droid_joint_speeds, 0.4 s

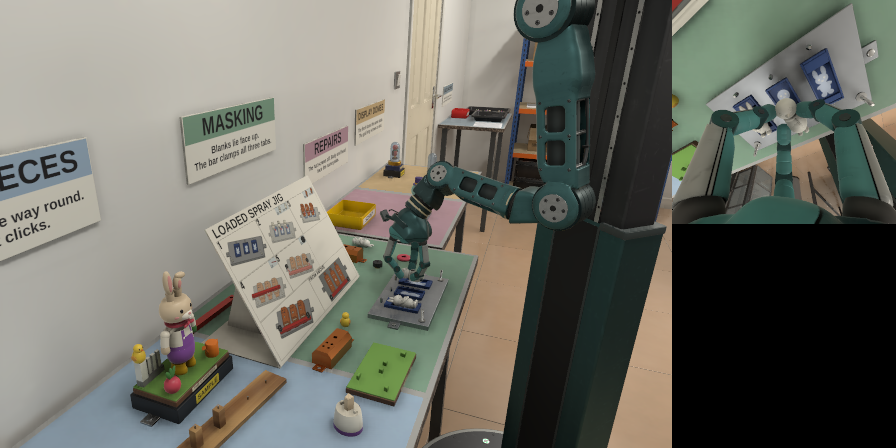R joints 66 -18 114 32 -72 124, 226 -190 73, -1 0 -100, -97 23 1, 23, tips 0 -18 152, 21 12 152, -15 8 151. Torso joints 811. Base. Camera 747 747 601, -32 -88 -36, -94 34 0

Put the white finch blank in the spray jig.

[-0.01, 0.00, -0.15, 0.04, 0.12, -0.10, 0.94, 0.000, -0.004, 0.002, 0.007, 0.005, 0.005, 0.001, -0.002, 0.000, 0.000, 0.000, 0.000, 0.000]
